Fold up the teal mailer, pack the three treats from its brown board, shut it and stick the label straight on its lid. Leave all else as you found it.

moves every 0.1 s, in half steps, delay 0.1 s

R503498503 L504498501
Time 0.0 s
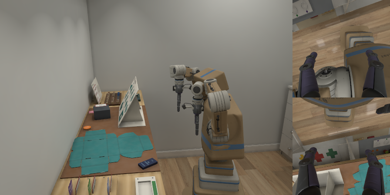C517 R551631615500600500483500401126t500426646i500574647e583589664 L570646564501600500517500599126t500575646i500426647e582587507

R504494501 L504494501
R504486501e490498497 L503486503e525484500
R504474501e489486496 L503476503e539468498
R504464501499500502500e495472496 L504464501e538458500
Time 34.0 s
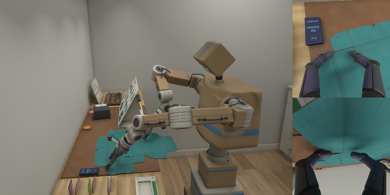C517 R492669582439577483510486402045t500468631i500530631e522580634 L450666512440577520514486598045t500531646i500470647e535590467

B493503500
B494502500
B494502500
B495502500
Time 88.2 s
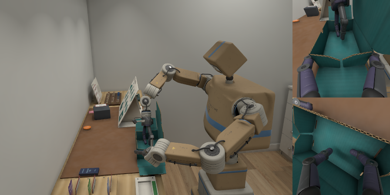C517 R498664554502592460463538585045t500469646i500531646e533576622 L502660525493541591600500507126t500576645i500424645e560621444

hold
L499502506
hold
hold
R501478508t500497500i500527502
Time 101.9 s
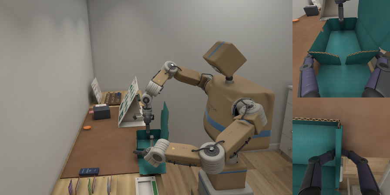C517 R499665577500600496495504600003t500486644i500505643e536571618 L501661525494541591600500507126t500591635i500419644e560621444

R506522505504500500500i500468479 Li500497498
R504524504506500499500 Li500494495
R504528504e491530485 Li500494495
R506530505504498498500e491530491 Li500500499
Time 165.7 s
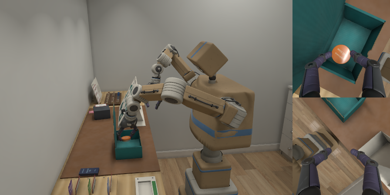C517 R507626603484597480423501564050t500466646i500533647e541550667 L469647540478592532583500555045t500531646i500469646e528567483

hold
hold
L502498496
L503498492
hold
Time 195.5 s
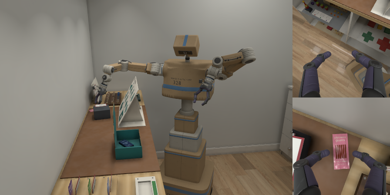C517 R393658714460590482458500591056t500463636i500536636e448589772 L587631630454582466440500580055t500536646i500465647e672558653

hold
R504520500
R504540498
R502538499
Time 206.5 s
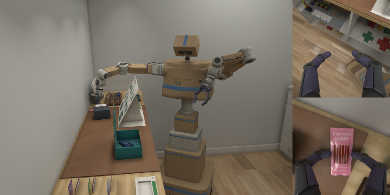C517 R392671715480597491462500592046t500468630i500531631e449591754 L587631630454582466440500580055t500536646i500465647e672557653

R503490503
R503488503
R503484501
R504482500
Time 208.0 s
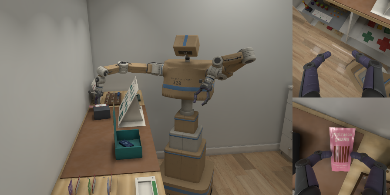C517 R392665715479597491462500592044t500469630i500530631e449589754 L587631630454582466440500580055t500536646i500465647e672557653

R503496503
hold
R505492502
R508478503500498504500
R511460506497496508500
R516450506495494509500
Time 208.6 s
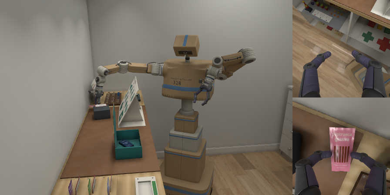C517 R393664715478597491461500592044t500469630i500530631e449588756 L587631629454582466440500580055t500536646i500465647e672558653

R519446503496492510500
R521438498495490513500
R524430490493488514500
R530430479493484514500e504482524
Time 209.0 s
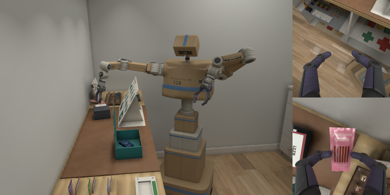C517 R396652716471595486456500590044t500469630i500530631e448586767 L587631630454582466440500580055t500536646i500465647e672558653

R535432465493482514500e505476513
R541444448493482509500e506476493
R543458434494482507500e507470475
R546466424496482506500
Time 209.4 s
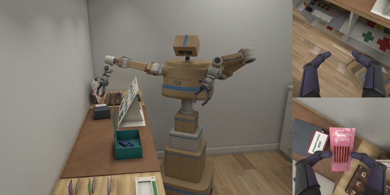C517 R402639708464590476445500583044t500469630i500530631e449582771 L587631630454582466440500580055t500536646i500465647e672558653

R547470421496482506500
R547474421495484504500
R545476427494486502500
R545478427496486502500
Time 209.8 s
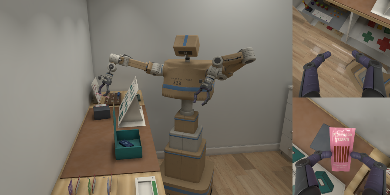C517 R413632688464588469434499575044t500469630i500530631e452574760 L587631629454582466440500580055t500536646i500465647e672558653

R543480427497486503500
R539482429499488503500
R538484432498490501500
R540486431498492501500
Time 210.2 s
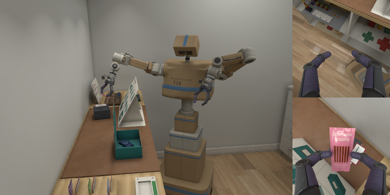C517 R420629674465587464428499569044t500469630i500530631e454571750 L587631630454582466440500580055t500536646i500465647e672558653

R539486433498492501500
R539486433500492500500
R538486432499492498500
R538486432498492501500
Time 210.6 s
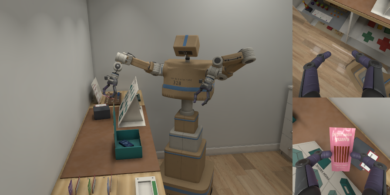C517 R428627658467587462424499564044t500469630i500530631e460569737 L587631629454582466440500580055t500536646i500465647e672557653

R536486437498492501500
R523492462
hold
hold
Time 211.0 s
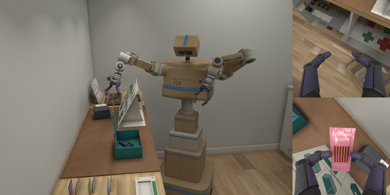C517 R435625645470587461420500561044t500469630i500530631e467568725 L588631629454582466440500580055t500536646i500465647e672557653

hold
hold
hold
R500498504
hold
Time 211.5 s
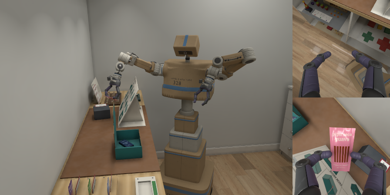C517 R435625645470587460420500561044t500469630i500530631e467568725 L587631629454582466440500580055t500536646i500465647e672557653

hold
hold
B502502498
B507507492
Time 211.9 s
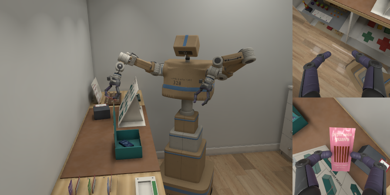C517 R434625645470586460421500561044t500469630i500530631e467568725 L587631629454582466440500580055t500536646i500465647e672558653

B515515482
B523522473
B530528466
B535533461
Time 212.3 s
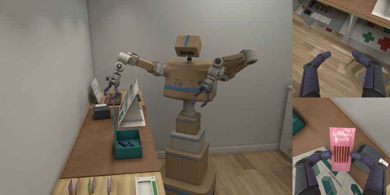C517 R432625645467587462424500565044t500469630i500530631e470568723 L584631620452582469445500584055t500536646i500465647e670558641

B540537455
B541539453
B542539453
B542539453
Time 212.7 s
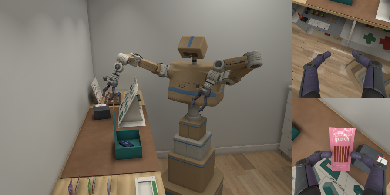C517 R427625644462587467434500575044t500469630i500530631e475568717 L575631599448582475457500590055t500536646i500465647e663558610

B538535457
B534532461
B528527468
B521520477
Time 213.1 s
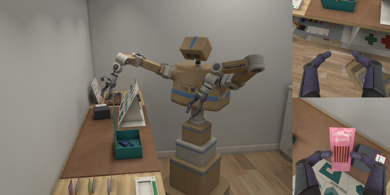C517 R423625644458587472444500583044t500469630i500530631e479568711 L564631581445582482469500595055t500536646i500465647e653557579

B513512486
B505506493
B505507492
B511515485
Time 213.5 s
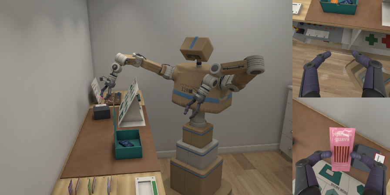C517 R422625645457586473448500585044t500469630i500530631e481567709 L559631576445582484473500596055t500536646i500465647e647557567

B519526474
B526535465
B533542457
R503496500 B536545452
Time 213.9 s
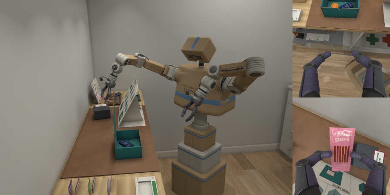C517 R421625645455587478456500590044t500469630i500530631e487568701 L551631561443582490483500599055t500536646i500465647e637558544

B538548449
B538548450
B538548450
B534544455
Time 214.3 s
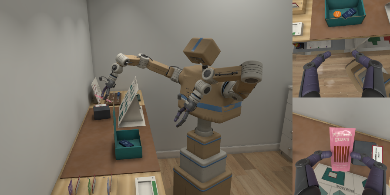C517 R420625646452586484469500595044t500469630i500530631e492568695 L538631546443582498496500600055t500536646i500465647e623557521

B529537462
B522529470
B514518481
B507509491
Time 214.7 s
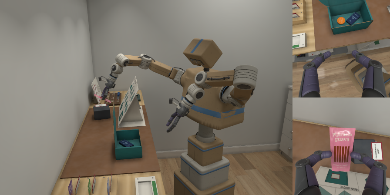C517 R420625646451587490480500598044t500469630i500530631e498568687 L525631534443582504507500600055t500536646i500465647e605557497

B503507494
B505515488
B510527477
B515538467
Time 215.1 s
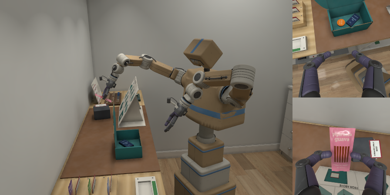C517 R421625648451586491482501598044t500469630i500530631e499568685 L523630533443582505510501599055t500536646i500465647e603557493

B518547460
B521554455
B523557452
B524558450
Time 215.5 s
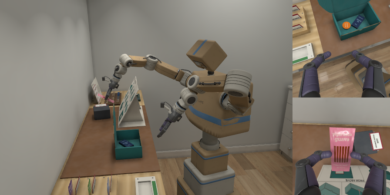C517 R427625646450587498495500600044t500469630i500530631e508568674 L514631519444582513523500597055t500536646i500465647e589558473

B523556451
B520552455
B518547459
B515537468
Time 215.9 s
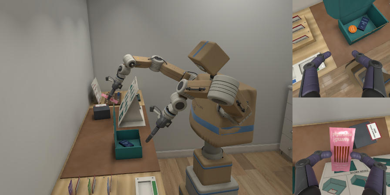C517 R434625645450586506511500599044t500469630i500530631e520568658 L500631505447582522538500593055t500536646i500465647e564557445

B511527478
B506516487
hold
hold
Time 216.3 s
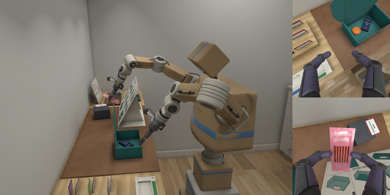C517 R435625644450587508515500599044t500469630i500530631e522568654 L495631501448582524542500591055t500536646i500465647e556557439

hold
hold
hold
hold
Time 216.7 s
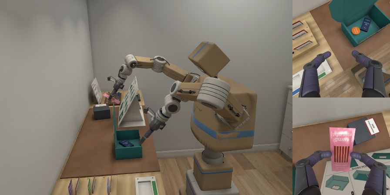C517 R436625644450587508515500599044t500469630i500530631e522568654 L495631502448582524542500591055t500536646i500465647e556557439

hold
hold
R514478475500498500500 Lt500489500i500511500
R527458448500496498500e506468475 Lt500497500i500504500
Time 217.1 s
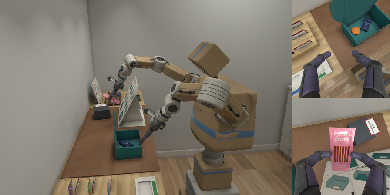C517 R436625644451587508515500599044t500469630i500530631e522568654 L495631502448582524542500591054t500536646i500465647e556558439

R539452431502492496500e513456467 Lt500494499i500510498
R550458420503486494500e515456467 Lt500495500i500505500
R556468415501482492500e515460469 Lt500495500
R558480417501478490500e513466471 Lt500499501i500499501
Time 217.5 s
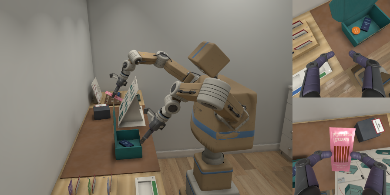C517 R446615626453588504505498600044t500469630i500530631e526557648 L495631502448582524542500591035t500526646i500475646e557558439

R560492415501474488500e510474475 Lt500497499i500506499
R561500413499472488500e510476475 Lt500499500i500501500
R560506415499470488500 Lt500496499i500506499
R560512415499468488500 Lt500500501i500499500
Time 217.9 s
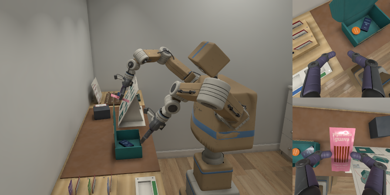C517 R458615607460592496485498599044t500469630i500530631e529551644 L495631502448582524542500591030t500524646i500478646e556557439

R556520417499466488500
R552526417497464490500
R548530416497462490500
R544534418497462490500
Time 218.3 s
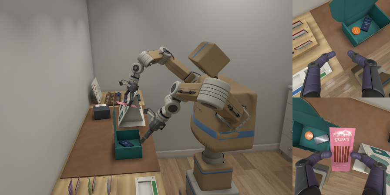C517 R470621588470594486459500591044t500469630i500530631e527552639 L495631502448582524542500591031t500525647i500477646e556557439

R538540415495460491500
R530546415493458491500
R520550416491458493500
R508552418490460495500
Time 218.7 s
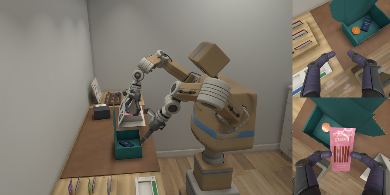C517 R476630571481595476436506577044t500469630i500530631e523556633 L495631502448582524542500591032t500525647i500477646e556557439

R493554425490462497500
R481556430490464497500
R473546445492472499500
R472534461494480499500
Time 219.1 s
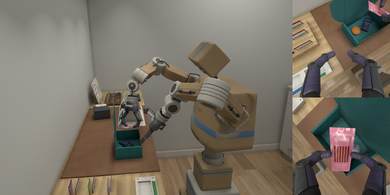C517 R473642554492594467418513556044t500469630i500530631e517565622 L495631502448582524542500591032t500525647i500477646e556557439

R482516480496488502500
hold
hold
R502498504498502500500
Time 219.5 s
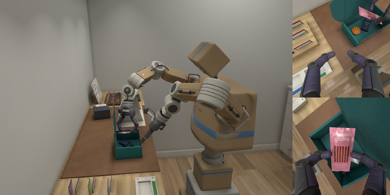C517 R470646550494593464414513549044t500469630i500530631e515570615 L495631502448582524542500591032t500525647i500477646e556557439

hold
hold
hold
R504496504
L501496506
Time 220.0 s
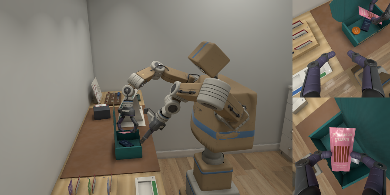C517 R470646550494593464414514549044t500469630i500530631e515571615 L495631502448582524542500591032t500525647i500477646e556557439

R502496504
hold
hold
hold
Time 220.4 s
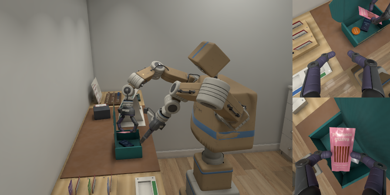C517 R470646550494593464414514550044t500469630i500530631e515571615 L495631502448582524542500591032t500525647i500477646e556557440

R504518502
R504540500 L504498502
R502548500
R502546500
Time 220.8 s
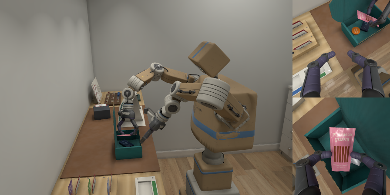C517 R470653550494593464414514549044t500469630i500530631e514575615 L495631502448582524542500591032t500525647i500477646e556557440

R502542500
R504540502
R504530504
R502520502
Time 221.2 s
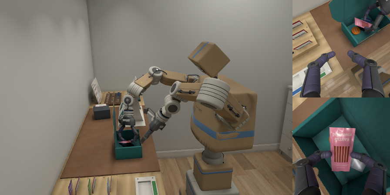C517 R470661550495593464414514550044t500469630i500530631e513579615 L495631502448582524542500591032t500525647i500477646e556557440

R502514502
R504512502
R504510504
hold
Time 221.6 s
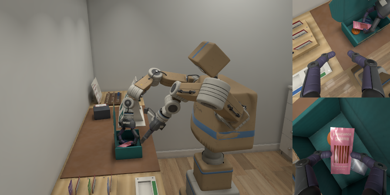C517 R470664550494593464414514550044t500469630i500530631e512581615 L495631502448582524542500591032t500525647i500477646e556557440

hold
hold
R502496502t500504499i500494499
R502494502t500501502i500498502
R502494502t500497504i500504505
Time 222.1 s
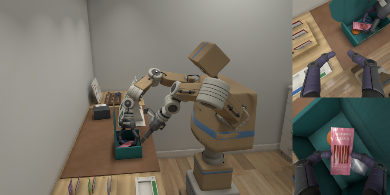C517 R470664550494593464414514550045t500469630i500530631e512581615 L495631502448582524542500591032t500525647i500477646e556557440

R502486502t500495504i500507505
R504460502i500506504
R504434502500502500500
R503426506502506500500
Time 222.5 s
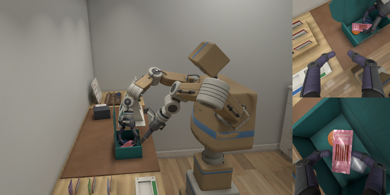C517 R470661550494593464414514550055t500464635i500536636e512579615 L495631502448582524542500591032t500525647i500477646e556557440

R507430515504512500500
R509452535506530503500
R509472551510550505500
R508482561509560507500
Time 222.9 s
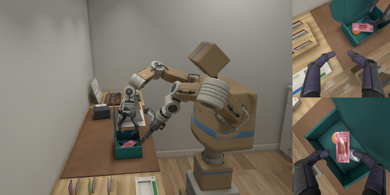C517 R470647553489594467421512560056t500464635i500537637e515570618 L495631502448582524542500591032t500525647i500477646e556557440

R508486561509558509500
R506486563507560511500
R504486561505560513500
R502486558501560514500
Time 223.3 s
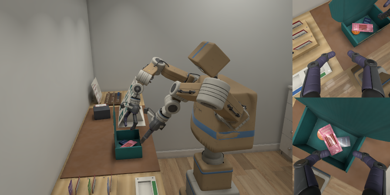C517 R471644568469594484460502591057t500464635i500537637e517564627 L495631502448582524542500591032t500525647i500477646e556557439

R501486552499554514500
R501490534499534510500
hold
hold
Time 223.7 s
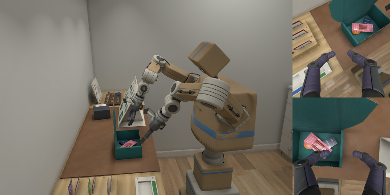C517 R471642577458591495489501599057t500464635i500537637e518563629 L495631502448582524542500591032t500525647i500477646e556557440

hold
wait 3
R504498500
hold
hold
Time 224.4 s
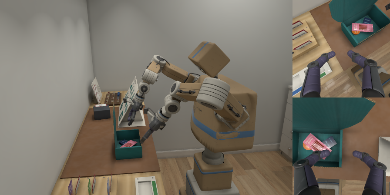C517 R471642577458591495490500599057t500464635i500537637e518563628 L495631502448582524542500591032t500525647i500477646e556557440

hold
Rt500499501i500501501
Rt500491506i500510506
Rt500477511i500523510
Rt500471510i500529508
Rt500476504i500525503
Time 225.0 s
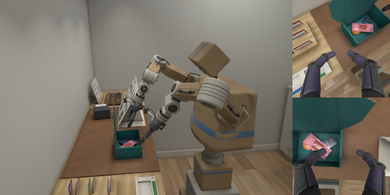C517 R471642577458591495490500599091t500447645i500554646e518563628 L495631502448582524542500591032t500525647i500477646e556557440

Ri500515500
Rt500492499
hold
hold
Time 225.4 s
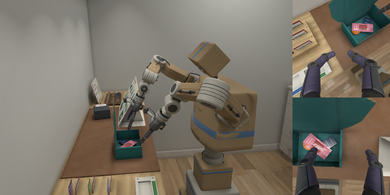C517 R471642577458591495490500599126t500426646i500575647e518563628 L495631502448582524542500591032t500525647i500477646e556557440

hold
R502500502t500513500i500487500 L492490503522482496500
R502504502 L483482506545466490500
R502504502t500510499i500490499 L479480508553460487500
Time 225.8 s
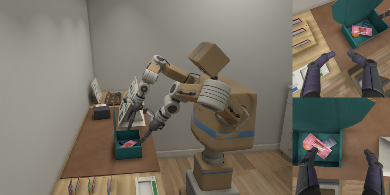C517 R471643577458591495490500599112t500436647i500564647e518563628 L493629503447579531530484594032t500525647i500477646e557561436

R504504502t500507499i500490499 L477480508554462485500
R504504502t500506500i500489500 L479480508554464483500
R502504502t500506500i500488500 L479480510554464479500
R502504502t500506500i500488500 L477480510554464477500e506530480
